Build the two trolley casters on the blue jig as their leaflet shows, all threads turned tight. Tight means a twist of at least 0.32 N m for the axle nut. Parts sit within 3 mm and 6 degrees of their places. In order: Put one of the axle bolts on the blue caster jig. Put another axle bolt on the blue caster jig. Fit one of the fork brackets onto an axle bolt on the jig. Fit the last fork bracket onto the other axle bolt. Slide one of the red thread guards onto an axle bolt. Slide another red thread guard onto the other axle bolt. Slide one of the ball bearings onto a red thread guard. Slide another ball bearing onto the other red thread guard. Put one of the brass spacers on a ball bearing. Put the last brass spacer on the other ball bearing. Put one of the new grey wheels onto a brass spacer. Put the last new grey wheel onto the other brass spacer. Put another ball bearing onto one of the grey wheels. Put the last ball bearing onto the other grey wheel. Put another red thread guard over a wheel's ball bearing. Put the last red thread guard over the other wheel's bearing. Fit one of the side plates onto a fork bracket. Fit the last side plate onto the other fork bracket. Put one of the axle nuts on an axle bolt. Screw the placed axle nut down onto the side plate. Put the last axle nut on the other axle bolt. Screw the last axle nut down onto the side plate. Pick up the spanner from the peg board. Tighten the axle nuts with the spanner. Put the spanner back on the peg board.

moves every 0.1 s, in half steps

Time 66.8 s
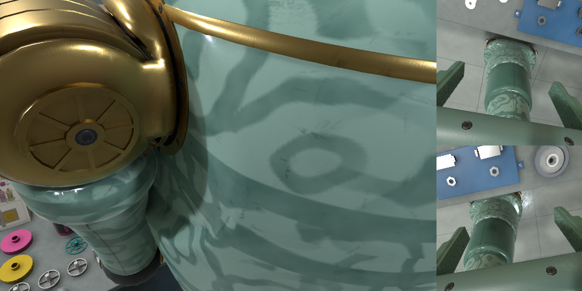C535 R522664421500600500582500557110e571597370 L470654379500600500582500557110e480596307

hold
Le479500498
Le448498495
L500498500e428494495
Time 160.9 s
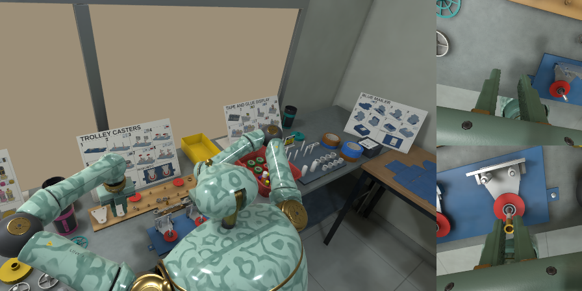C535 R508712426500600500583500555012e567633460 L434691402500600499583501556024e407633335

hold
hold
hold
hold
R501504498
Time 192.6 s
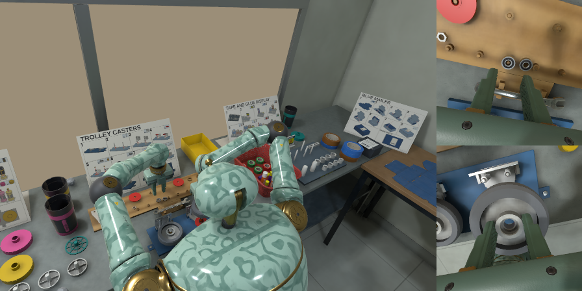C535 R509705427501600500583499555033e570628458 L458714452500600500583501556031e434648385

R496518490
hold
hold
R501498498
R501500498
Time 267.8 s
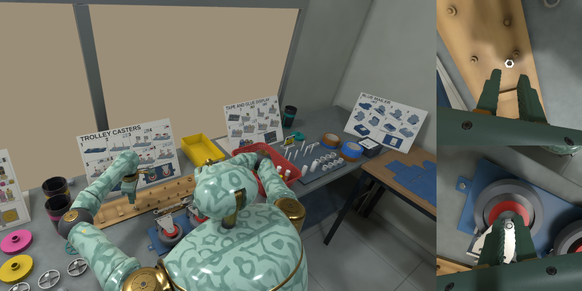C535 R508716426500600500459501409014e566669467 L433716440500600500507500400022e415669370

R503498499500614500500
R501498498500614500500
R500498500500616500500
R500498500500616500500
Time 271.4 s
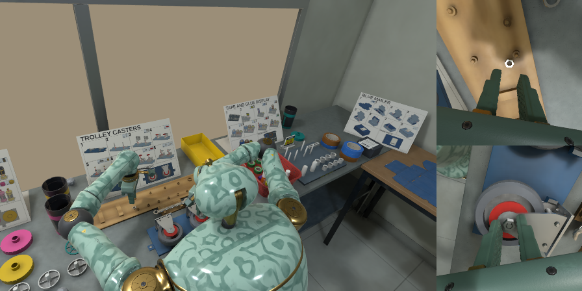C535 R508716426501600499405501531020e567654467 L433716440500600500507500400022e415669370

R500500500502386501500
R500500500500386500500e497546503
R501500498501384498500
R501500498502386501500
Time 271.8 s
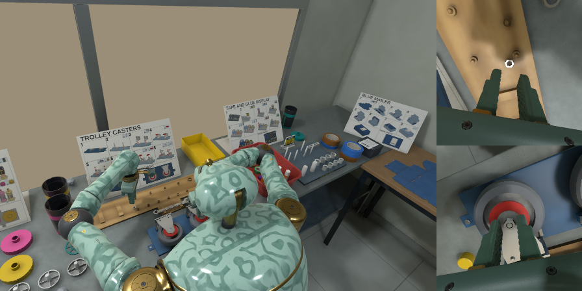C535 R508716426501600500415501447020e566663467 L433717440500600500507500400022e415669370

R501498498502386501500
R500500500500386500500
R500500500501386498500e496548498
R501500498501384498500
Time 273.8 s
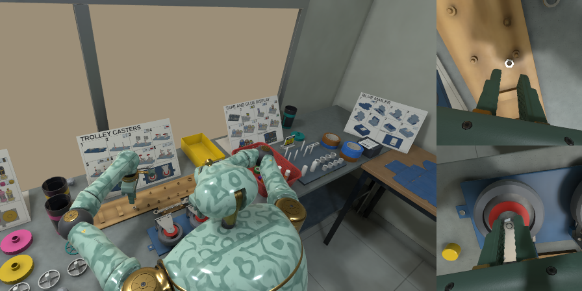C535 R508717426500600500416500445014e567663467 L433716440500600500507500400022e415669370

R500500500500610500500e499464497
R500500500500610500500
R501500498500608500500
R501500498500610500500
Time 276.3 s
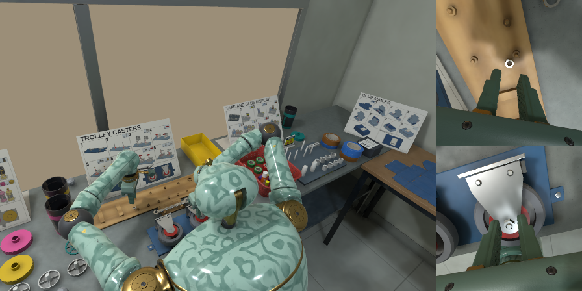C535 R508717426500600500585500552022e565630459 L433716440500600500507500400022e415669370

R501500498
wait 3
L501502498500506500500
R501496498 L501504498500512500500
R501482498 L500508500500520500500
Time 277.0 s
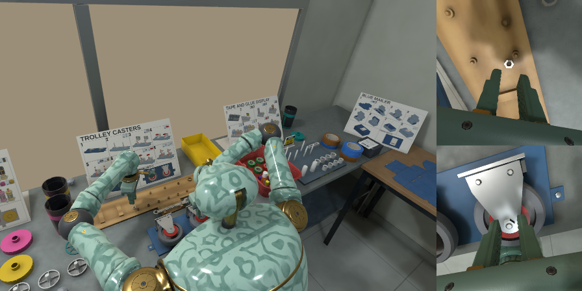C535 R508716426500600500585500552022e565630458 L433717440500600500503500400022e415669370

R502464501 L502512501500526500500
R506442507 L503514499500528500500
R511430515500500500518 L503514499500530500500
R525440539500498500500 L501512498502528501500
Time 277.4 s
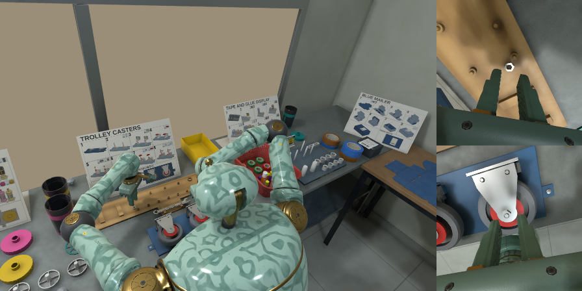C535 R509705427499600500585501552027e571625456 L433720440500600500481500402022e416673370

R538458564 L501514498502524501500
R545472578500498500500 L502520501500516500500
R549476579501498498500 L502528501
R549478579501496498500 L501530498
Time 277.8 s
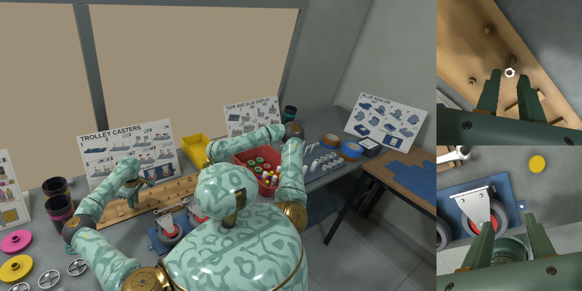C535 R518698443499600499585501553040e588627457 L433725441500600500469500405022e416677370

R549478579 L499528497
R546478576503498499500 L501518498
R543480568 L500504500500500500478
R534486554
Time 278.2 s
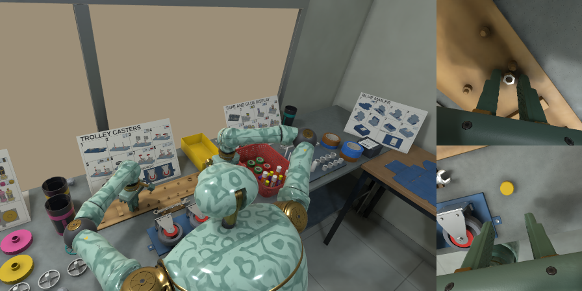C535 R528693459499600499583502555040e600632456 L433729440500600500470500405022e416679369

R522490535
R512494518 L501500498
R504498506501498498500
hold
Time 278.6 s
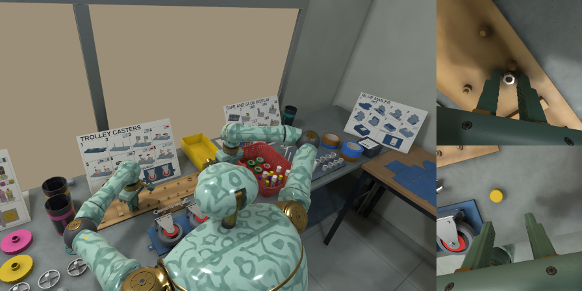C535 R531692464499600499583501556040e603633456 L433729440500600500469500405014e416679369

hold
hold
hold
L500484500
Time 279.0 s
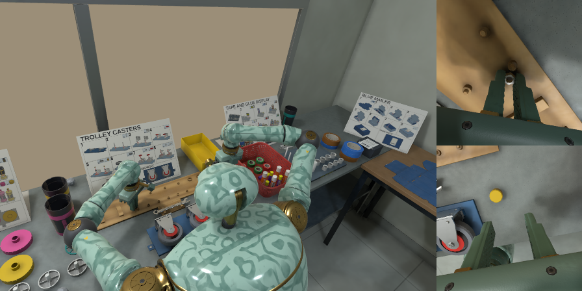C535 R531692464500600500583500556040e602633456 L433729440500600500469500405012e416679369

L500466500
L500446500
L503432497500496500500
L513420490500478500500
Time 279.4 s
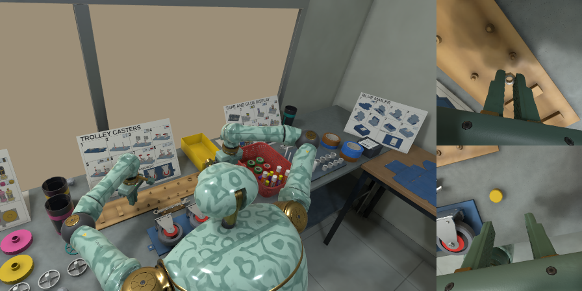C535 R531692464500600500583500556040e602633456 L433718440500600501471501404012e416673370

L526420479500456500500
L551444461500428500500
L570474447498406499500
L580492441496396498500
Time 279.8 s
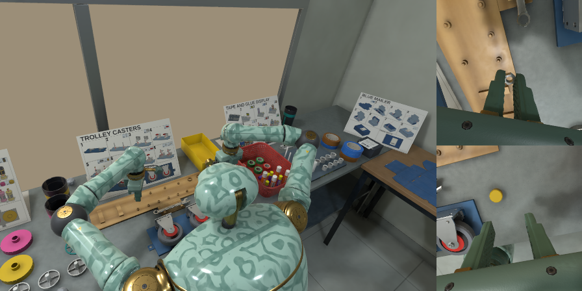C535 R531692464500600500583500556040e602633456 L443707433499600502520502402012e413659367

L583498438498394499500
L583500438498396499500
L583502438499394497500
L583502438499394497500
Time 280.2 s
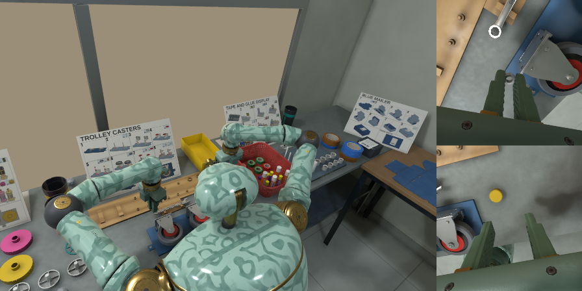C535 R531692464500600500583500556040e602633456 L461707420499600501584501445012e414647364

L581502439498394499500
L571504446498396499500
L557508457498400499500
L536518472498416499500
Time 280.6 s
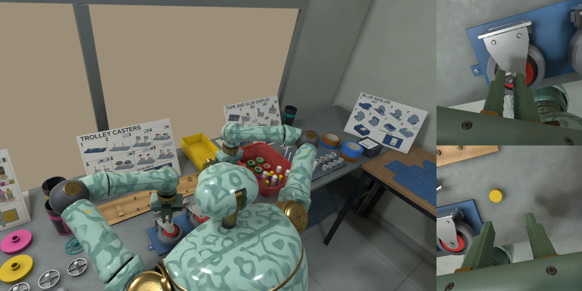C535 R531692464500600500583500556040e602633456 L476708409499600500598501520012e421634366

L519526486500438500500
L507518494501468498500
L501506498501490498500
L501500498
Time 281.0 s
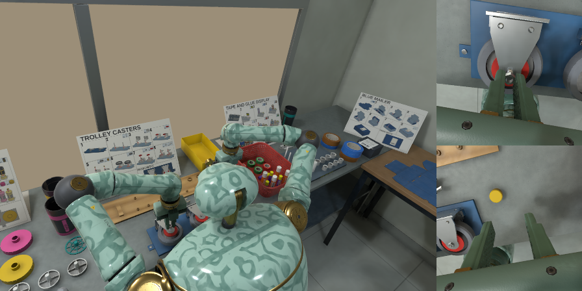C535 R531692464500600500583500556040e602633456 L478712407500600500588500547012e423632367

hold
hold
L502502501
L503508499
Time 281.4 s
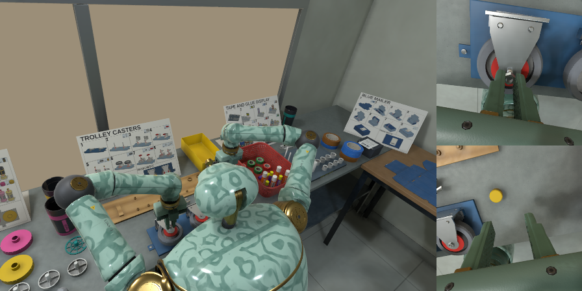C535 R531692464500600500583500556040e602633456 L478712407500600500588500547012e423632367

L503510499
L501510498
L501512498
L501510498
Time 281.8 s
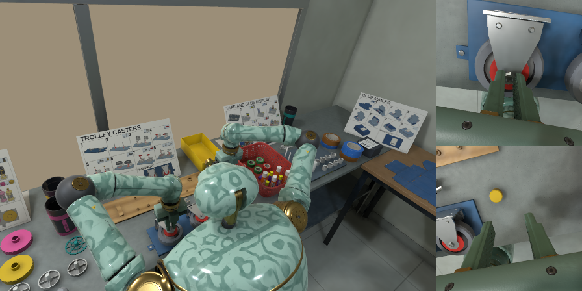C535 R531692464500600500583500556040e602633456 L478715407500600500588500547012e423633368

hold
L501500498
hold
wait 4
L501500498500546500504
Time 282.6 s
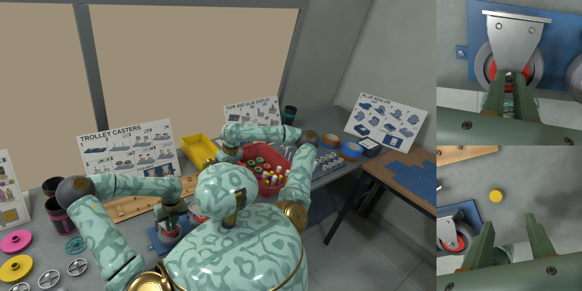C535 R531692464500600500583500556040e602633456 L478715407500600500588500547012e423633368

L501500498500592500500
L500500500501608498500
L500500500501612498500
L502500501500612500500
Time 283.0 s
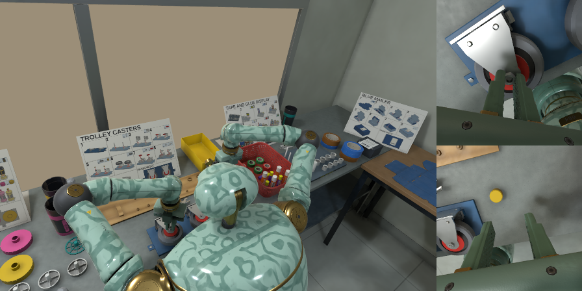C535 R531692464500600500583500556040e602633456 L478715407500600500596500473013e419642369

L502500501500610500500
L503500499501610498500
L501500498501610498500e487552501
L501500498501610498500
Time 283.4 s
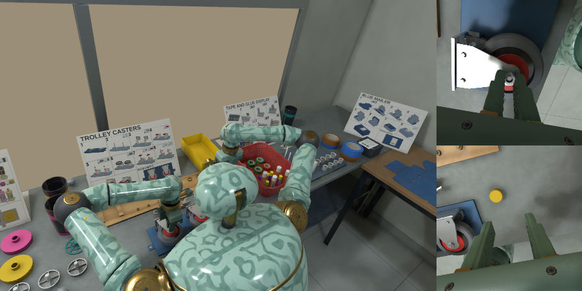C535 R531692464500600500583500556040e602633456 L478715407500600500545500411013e417652370

L503500499500610500500
L503500499500610500500
L503500499501612498500
L503500499501612498500e497552501
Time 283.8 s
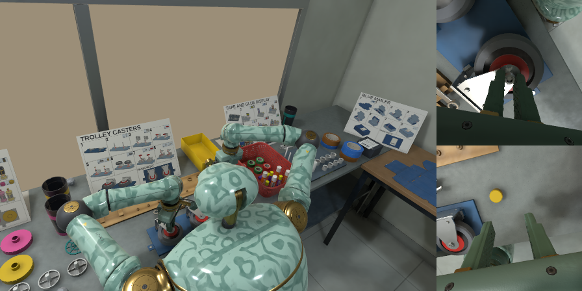C535 R531692464500600500583500556040e602633456 L478715407500600500463500407013e416661370

L501500498501610498500
L503500499500610500500
L503500499500610500500e505548504
L503500499501612498500
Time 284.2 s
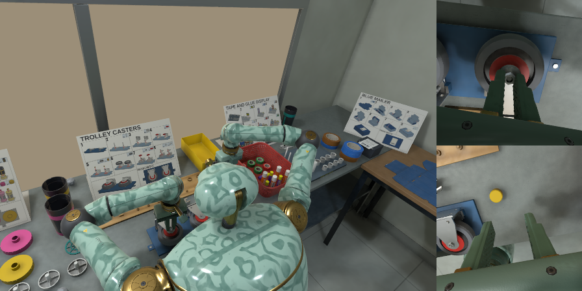C535 R531692464500600500583500556040e602633456 L478715407500600500406500465013e416671371

L500500500501612498500
L501500498501610498500
L503500499501610498500
L503500499500610500500e509526504
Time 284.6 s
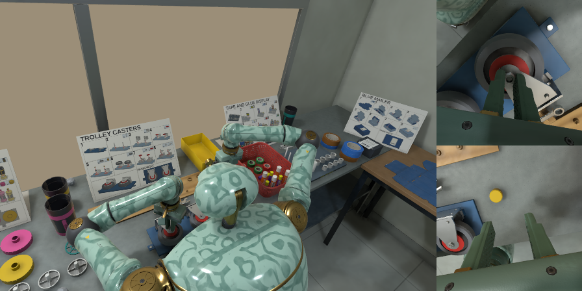C535 R531692464500600500583500556040e602633456 L478715407501600500411501546013e418680371

L501500498500604500500e504510502
L501500498501564498500
hold
hold
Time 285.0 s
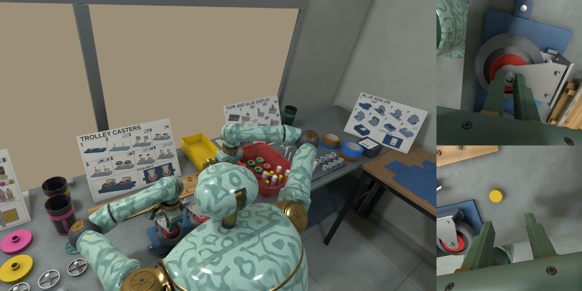C535 R531692464500600500583500556040e602633456 L478715407501600500444500583013e419682371

hold
L501500498499452502510
L503500499499404502508
L500498500500384500500
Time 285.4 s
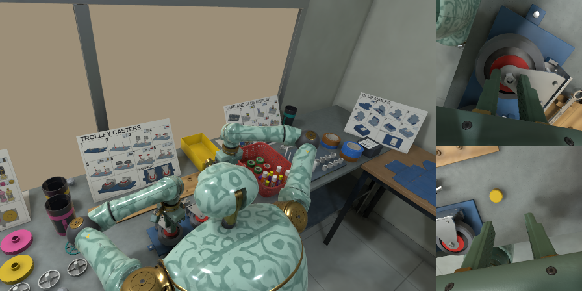C535 R531692464500600500583500556040e602633456 L479715407500600500419500559023e418677371

L500496500500384500500e489458495
L501498498500386500500
L501498498500386500500
L500498500500384500500
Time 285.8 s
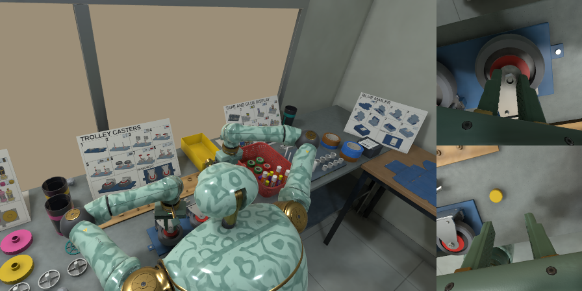C535 R531692464500600500583500556040e602633456 L478715407500600500403500475021e416667371

L501498498500384500500
L500498500500386500500e503460499
L501498498500386500500
L501498498500386500500
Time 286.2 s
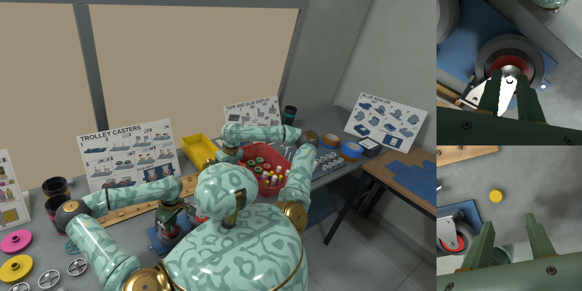C535 R531692464500600500583500556040e602633456 L478715407500600501457501410021e416657370

L501496498499384502500
L501498498499384502500
L500498500500384500500
L501498498500386500500
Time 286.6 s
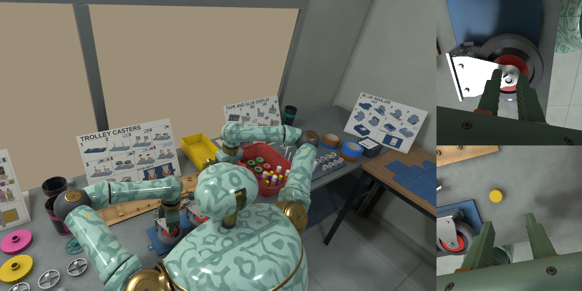C535 R531692464500600500583500556040e602633456 L478715407499600501542501409021e418646369

L501498498498386499500e512460497
L501498498500386500500
L500498500500384500500
L501498498500384500500
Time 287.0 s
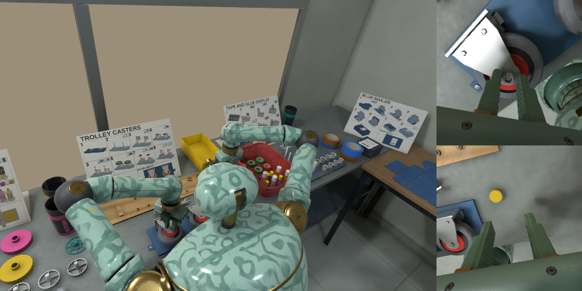C535 R531692464500600500583500556040e602633456 L478715407499600500596501473021e422636369

L501498498499386502500
L501498498499386502500
L501498498500384500500
L501498498500386500500
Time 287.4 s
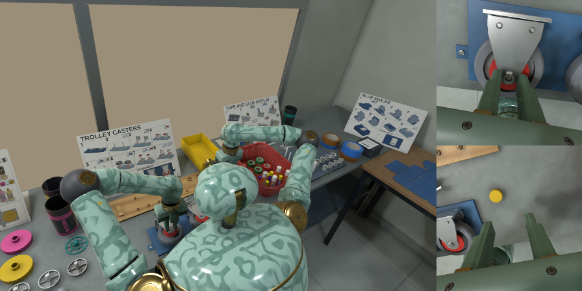C535 R531692464500600500583500556040e602633456 L478715407499600500582501557021e428625368

L501498498500394500500
L500498500500434500500
L500498500500476500500
hold
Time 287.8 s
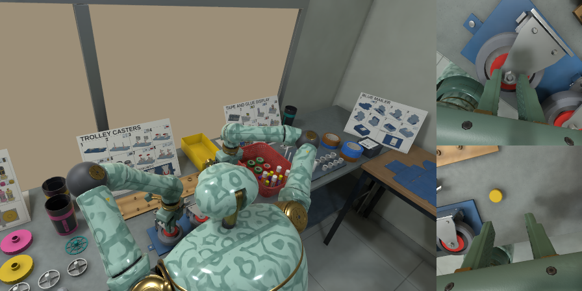C535 R531692464500600500583500556040e602633456 L478714407500600499543501590021e433619367

hold
L503498499501550498488
L501498498501598498500
L498500499500616500500
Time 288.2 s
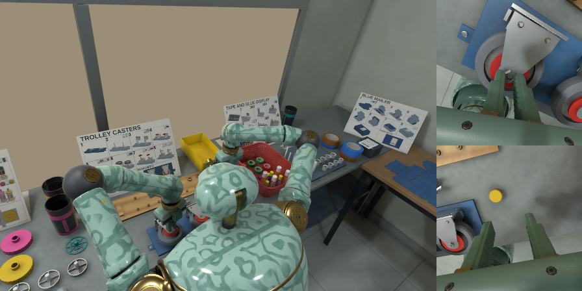C535 R531692464500600500583500556040e602633456 L479714407500600500572500569013e429624367

L500500500500616500500
L500500500500616500500
L500500500501614498500
L500500500501616498500
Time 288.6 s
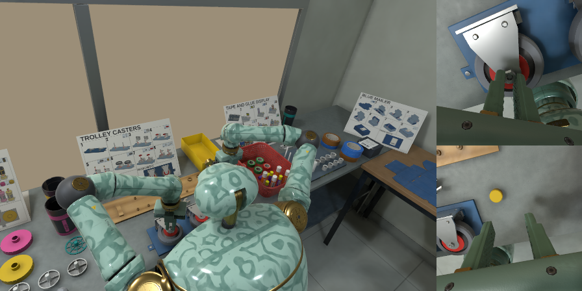C535 R531692464500600500583500556040e602633456 L478714407499600500599500489013e422634368

L502500501501616498500
L503500499501616498500
L503500499503614499500
L503500499502614501500
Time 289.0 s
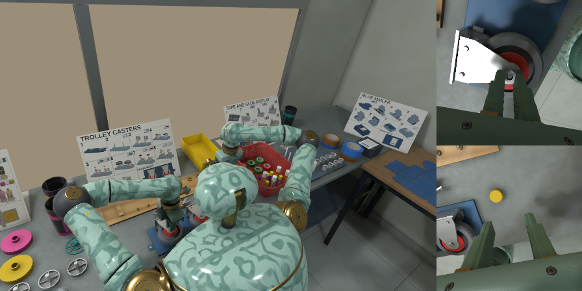C535 R531692464500600500583500556040e602633456 L478714407500600500555500417013e418645369

L503500499500616500500
L503500499500614500500
L503500499501614498500
L503500499501616498500e491554501
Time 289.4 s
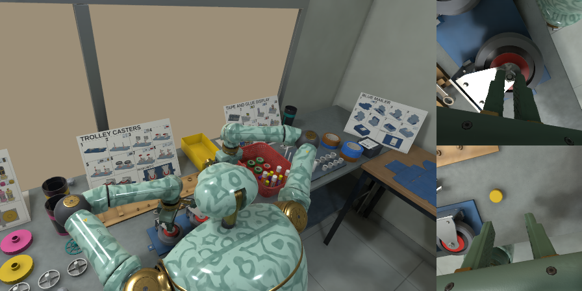C535 R531692464500600500583500556040e602633456 L478714407500600501472500404013e416654370

L503500499501616498500
L503500497500614500500
L503500497500616500500
L503500497501616498500e503552503
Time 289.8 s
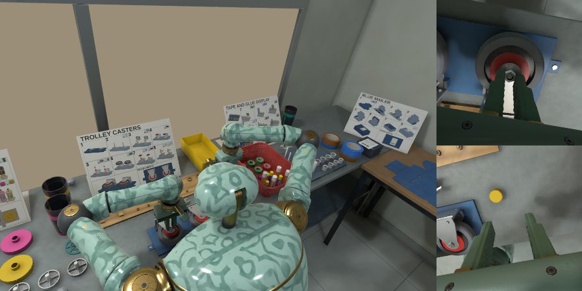C535 R531692464500600500583500556040e602633456 L478714407500600501408500460013e416665370

L502500496499616497500
L502500496498614499500
L503502497500616500500e511548505
L503502497500616500500
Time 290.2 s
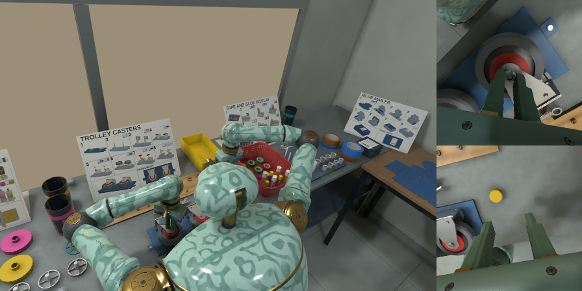C535 R531692464500600500583500556040e602633456 L478714407500600500410500545013e417675371

L501500498500606500500
L501500498500566500500
L501500498500524500500
hold
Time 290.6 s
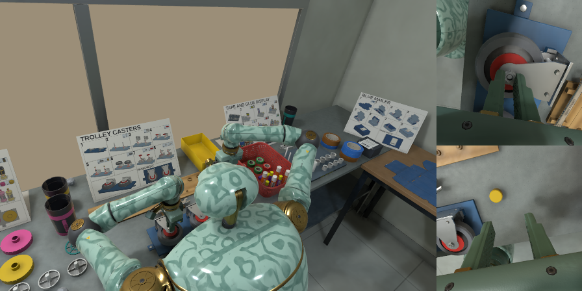C535 R531692464500600500583500556040e602633456 L478714407500600500444500583013e418680371

hold
L501500498498452499510e496490500
L501500498498404499508
L500500500500384500500
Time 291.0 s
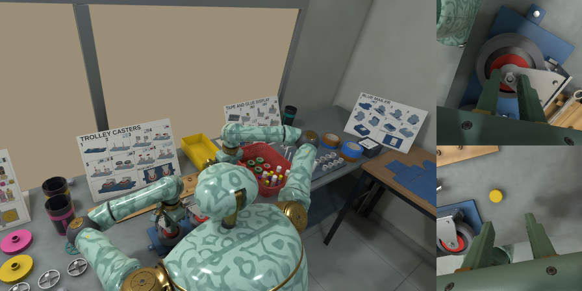C535 R531692464500600500583500556040e602633456 L479715407501600499419501559021e417677371

L500498500502384501500e488456493
L501498498500384500500
L501500498500386500500
L501500498500386500500
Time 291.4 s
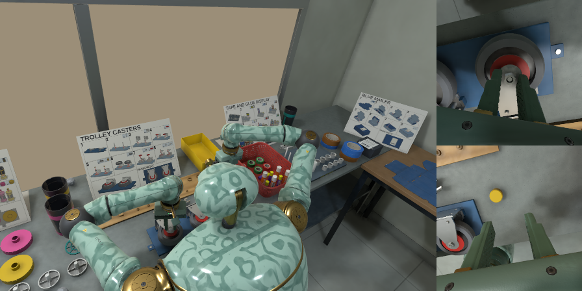C535 R531692464500600500583500556040e602633456 L478715407500600500403500475021e416667370

L501498498500386500500e499458497
L501498498500384500500
L500498500500384500500
L500498500500386500500
